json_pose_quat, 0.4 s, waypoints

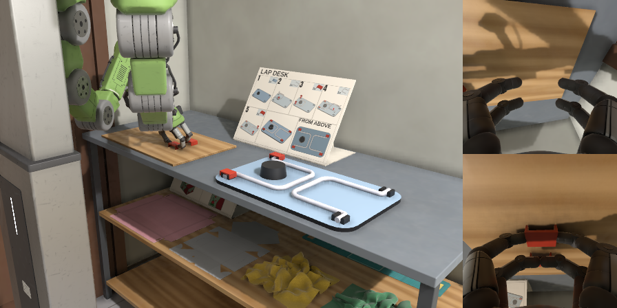R 487 235 18, 33 0 -94, 0 100 0, 37, tips 18 -24 131, 18 29 130, -18 7 122, -18 -7 122. L 469 448 109, 29 18 -94, -4 98 18, 52, tips 19 34 133, 18 -34 133, -18 -34 133, -18 34 133. Base. Camera -472 -1026 518, 66 68 -32, 72 -70 0
{"right": {"position": [0.487, 0.235, 0.018], "rotation": [0.170, 0.002, 0.985, 0.000], "gripper": 0.037, "thumb": [0.018, -0.024, 0.131], "index": [0.018, 0.029, 0.130], "middle": [-0.018, 0.007, 0.122], "ring": [-0.018, -0.007, 0.122]}, "left": {"position": [0.469, 0.448, 0.109], "rotation": [0.147, -0.005, 0.985, 0.093], "gripper": 0.052, "thumb": [0.019, 0.034, 0.133], "index": [0.018, -0.034, 0.133], "middle": [-0.018, -0.034, 0.133], "ring": [-0.018, 0.034, 0.133]}, "base": [0.000, 0.000, 0.000]}

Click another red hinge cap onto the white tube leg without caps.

{"right": {"position": [0.494, 0.195, 0.069], "rotation": [0.171, 0.002, 0.985, 0.001], "gripper": 0.022, "thumb": [0.018, -0.019, 0.129], "index": [0.018, 0.020, 0.128], "middle": [-0.018, 0.019, 0.129], "ring": [-0.018, -0.019, 0.129]}, "left": {"thumb": [0.018, 0.035, 0.133]}}
